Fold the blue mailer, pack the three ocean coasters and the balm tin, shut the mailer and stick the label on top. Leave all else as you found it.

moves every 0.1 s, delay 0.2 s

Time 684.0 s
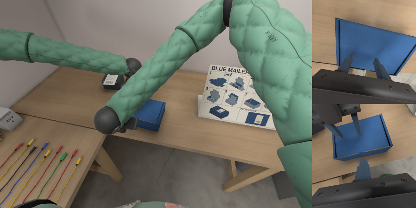C548 R472634344517582554595500470000e555523363 L468638376495600499592505461046e357537344 E502548

L468492522523524504500e471496474
R502499501500500500510 L469494523523524504500e471501472
R505496508497500501507 L470496523522523504500
R508492517493500503510 L469496523523523504500
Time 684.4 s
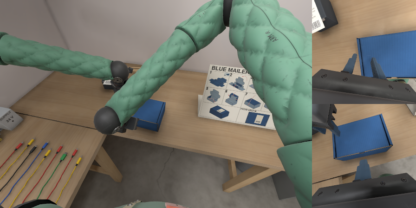C548 R472634344518582555595499470000e556522364 L454635386496594535573526437042e344535332 E502548

R512488527489500504500 L471496521523524504500e462524458
R516485535485500505517 L471497521523524504497e461532453
R518482540483500505500 L470498522523523503500
R518481541483500505509 L470498521523523503500
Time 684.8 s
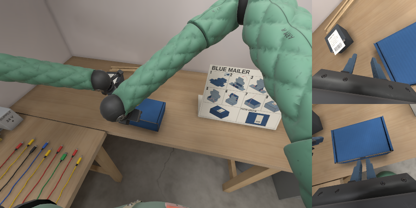C548 R476631354514589543595499470021e577521362 L441634397509577563545553428042e328543314 E502548

R517481542482500506500 L470498520524524503500
R516482539483500506507 L471498518523523503500
R513486530487500504500 L475499514518519503500
R510490521491500503500 L479499511515516502500
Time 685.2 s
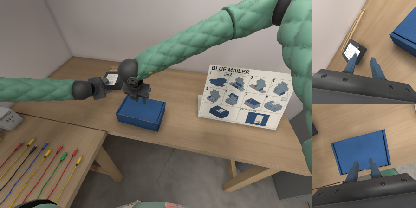C548 R483623372506598518595500470038e599523358 L428634406531553579518578440039e316553295 E502548

R508491515494500502500 L483498510513514501500
R506492512495500502500 L484498508511512501500e497519489
R505494508496500501500 L488498506509509501500e499516494
R505496506497500501500 L491497505507507501500e500520495
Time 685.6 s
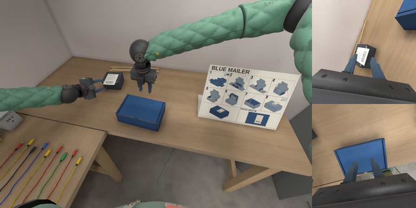C548 R487618381502600505596500470038e606526357 L419634412549537579503590456039e312560285 E502548

R503497504498500501500e496504502 L494498503505505501500
R502498502 L496498502504503501500
R501497501 L498497501502502501500
L500498499501501500500
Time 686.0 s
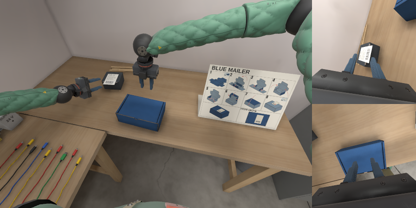C548 R488617384500600500596500470038e607526356 L415634414556531577498593464039e311565282 E502548

hold
L502497499
hold
hold
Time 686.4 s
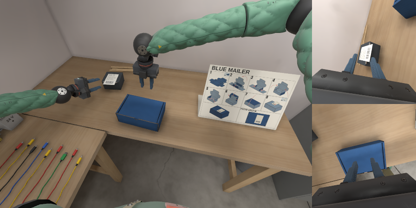C548 R488617385500600500596500470038e607526356 L414634415557529577497594466039e311568280 E502548

hold
L503497498
L504496498
hold
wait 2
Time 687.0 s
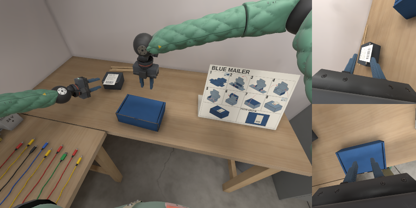C548 R488617385500600500596500470038e607526356 L415634414557529577498594466039e311567280 E502548

L506506504503500500500
L509515509506500500500e510530515
L511522511508500500500e511535515
L511520512508500499500e513534517
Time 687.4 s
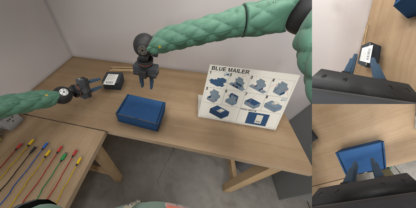C548 R488617385500600501596500470038e607526357 L416637417557526578497595470039e313572282 E502548

L513516512506500499500
L513508514504500500500
L513504514
L512501512
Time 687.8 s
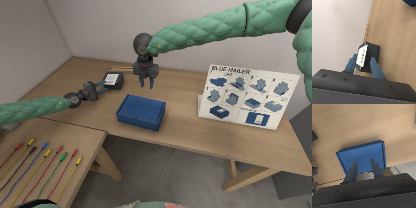C548 R488617385500600500596500470038e607526356 L420644422558518580498598479039e316581286 E502548

L507499507
L504498502
hold
L501497498500499500461
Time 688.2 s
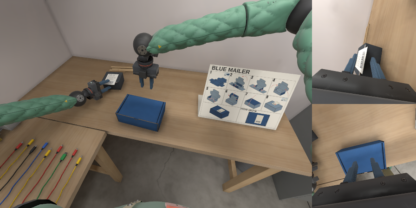C548 R488617385500600500596500470038e607526356 L424646427558518580498598479039e319585292 E502548

hold
L502498499
hold
hold
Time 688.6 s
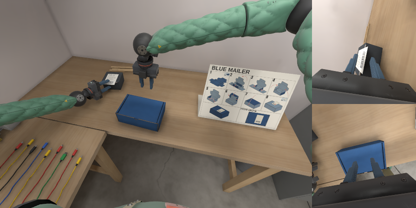C548 R488617385500600501596500470038e607526356 L424645427557518580499598479025e319584292 E502548

hold
L502501498
L502492498500500500500
L502481498502500500500
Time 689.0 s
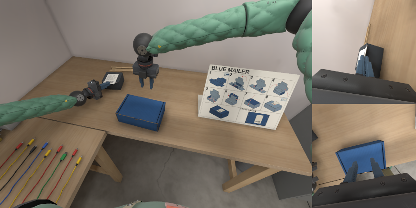C548 R488617385500600501596500470038e606526357 L423645427557517580499598481000e319585292 E502548

L502471498503500500500
R502498497500500500500 L502469497504500500500e499493501
L502468496504500500500e499493501
R501499499 L503467493504501500500e498494498
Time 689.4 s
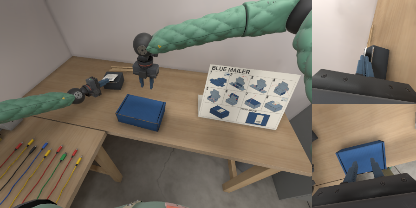C548 R488617384500600500596500470038e607526356 L424637426557514581499599484000e318582290 E502548

L505471481504502499500e495493492
L507474467503502499500
L509479455502502500500
L511483449501503500500
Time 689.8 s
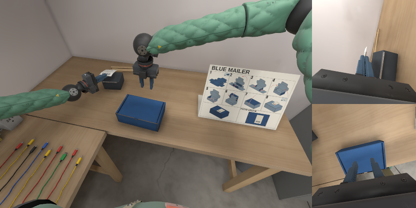C548 R488617385500600500596500470038e607526356 L424624421558509581499599489000e315577287 E502548

L514487447501504500500
L517489448501504500500
L523493452501504500500
L530496454501504500500
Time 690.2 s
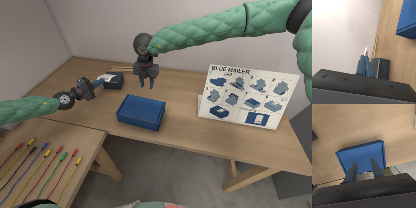C548 R488617385500600500596500470038e607526357 L430618397562508578499600491000e309570273 E502548

L537501460501504499500e503506507
L542504466502504499500e506511517
L547508472502504500500
L548511477501504500500
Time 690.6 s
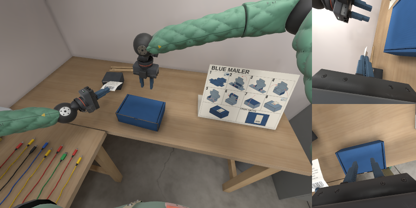C548 R488617385500600500596500470038e607526357 L444619379566506574499600493000e309571273 E502548

L549511478501504500500
L549511479501504500500e518526535
L548511480501504500500e521526536
L546511481500503500500e522527534
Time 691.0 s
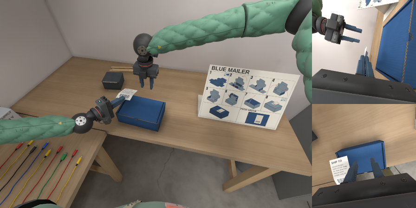C548 R488617385500600500596500470038e606526357 L462624371570505571499600494000e314579282 E502548

L536509484500502500500e519522527
L524504489501502500500
L513501493
L505500497
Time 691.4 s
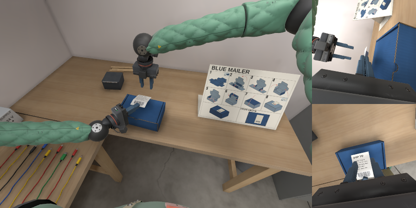C548 R488617385500600500596500470038e606526356 L479628364573504568499600495000e322590295 E502548

hold
hold
hold
hold
hold
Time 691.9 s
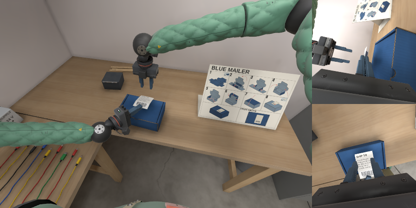C548 R488617385500600500596500470038e606526357 L481629363573504568499600495000e324592297 E502548

L500499499
hold
L500499499
hold
hold
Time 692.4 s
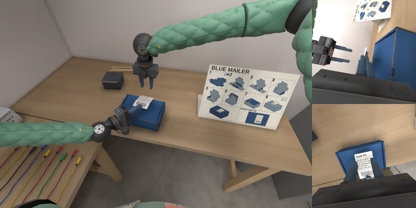C548 R488617385500600500596500470038e606526357 L481629363573504568499600495000e324592297 E502548

R500513495 L501507499
R499529491 L501515499
R499539491 L501518499
R499542493e491525507 L502517499
R500540495 L502516498
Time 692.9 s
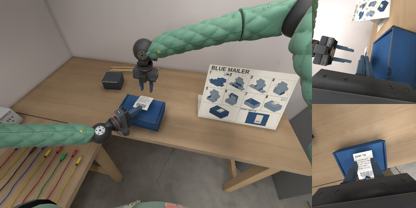C548 R487624383500600500596500470038e605530358 L481632363573504568499600495000e324594297 E502548

R500532497 L501513499
R501525498 L501507498
R501517498 L501501498500500500518
R501507498 L501495499
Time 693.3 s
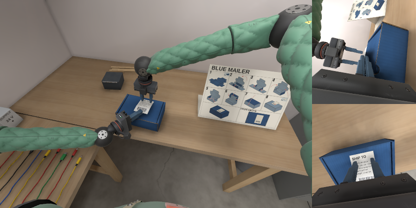C548 R487641381500600500595500470038e603539360 L481640363573504568499600495000e325598296 E502548

L501493499500500500530e501495505
L501492500
L501496500499500500507
L501496500500500500500
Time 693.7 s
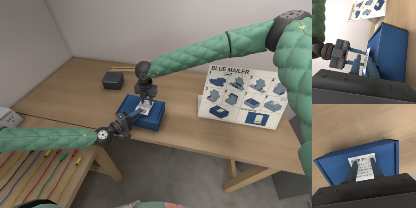C548 R487645382500600501595500470038e602541361 L481638363573503568499600496027e325597297 E502548

L499498498
L493498491
L484498485500500500504
L474497483
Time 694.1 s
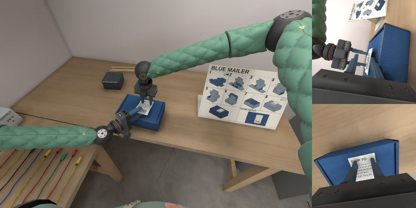C548 R487644382500600501595500470038e602541361 L481637363573504568499600495034e325596297 E502548

L465496486500500500509
L458492494
R501503498 L452490500500500501509e479465464
R501496499 L450489502e480461464
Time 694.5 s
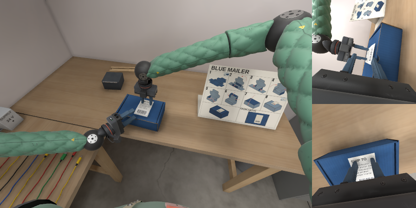C548 R487644382500600501595500470038e602541361 L470636357573504568499600495045e317590285 E502548

R501488497 L449488502500500500504
R498489486 L449487499
R495498477 L449486494
R496508482 L451486489
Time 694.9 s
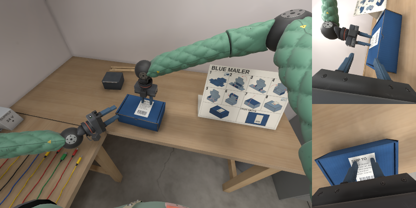C548 R487642381500600500595500470038e603540360 L445632358573505568499600495058e307570263 E502548

R500511493 L455488486
R502500499e494502502 L462490488
R501488499500500500503e495495501 L474492491
R497490488e495495501 L486496495
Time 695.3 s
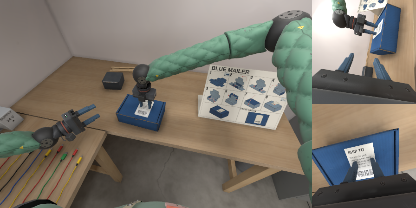C548 R485645375500600500596500470038e602542361 L426627355573504568499600495058e304557249 E502548

R495500477
R496508483
R499512493
R501501498
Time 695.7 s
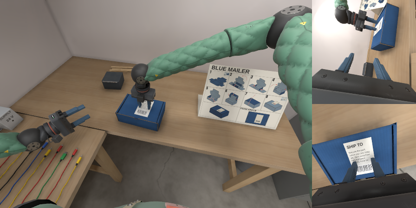C548 R484642370500600500596500470041e600539361 L419625353573504568499600495058e304551242 E502548

R501488496
R497490486
R494499477 L501498498
R496509482
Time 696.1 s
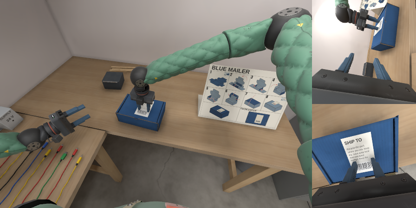C548 R484642369500600500596500470041e600539361 L419625353573504568499600495058e304551242 E502548

R499512493
R501500499
R501485500e498492500
R501472500e499484499
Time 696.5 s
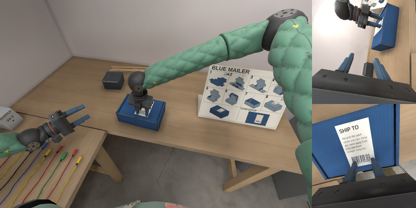C548 R482645363500600501596500470041e598541362 L419625353573504568499600495058e304551243 E502548

R504463499500500500508e503481497
R516459499e516479492
R530457499500500500515e529478486
R543464500e542482481
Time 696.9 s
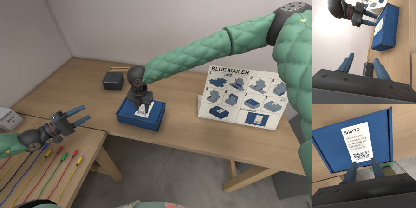C548 R483634363501600500596500470049e603533359 L419626353573504568499600495058e304552243 E502548

R551475500499500500512e547490478
R553481501e547492476
R548484501500500500505e542493476
R537487500
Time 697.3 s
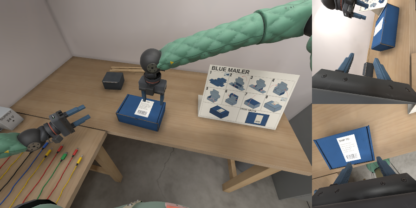C548 R499620363500600500596500470075e619526352 L419625353573504568499600495058e304552243 E502548

R524491499
R512494499
hold
hold
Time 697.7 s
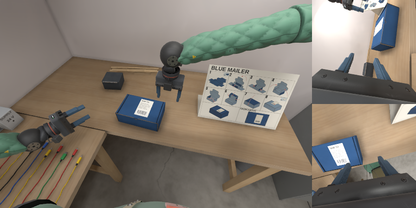C548 R514615363500600500596500470080e634523342 L418625353573504568499600495058e303552243 E502548

hold
hold
hold
hold
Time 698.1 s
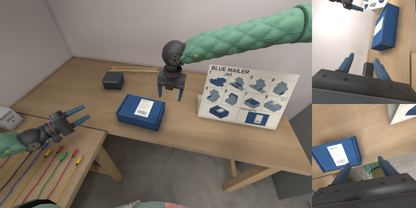C548 R516615363500600500596500470080e635523342 L418625353573504568499600495058e303552243 E502548

R501499499 L501498498
hold
hold
hold
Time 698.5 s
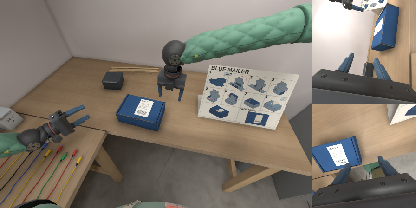C548 R516615363500600500596500470080e635523342 L418625353573504568499600495058e303551243 E502548

hold
hold
hold
hold
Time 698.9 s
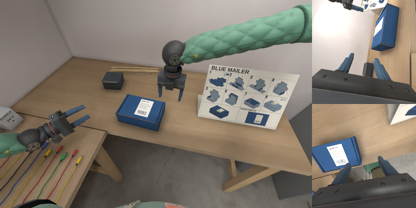C548 R516615363500600500596500470080e635523342 L418625353573504568499600495058e303551243 E502548

hold
hold
hold
hold
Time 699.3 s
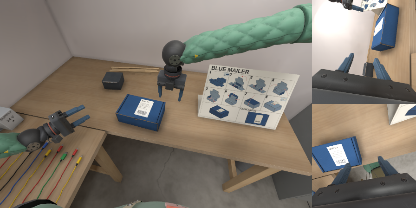C548 R516615363500600500596500470080e635523342 L418625353573504568499600495058e303551243 E502548

done
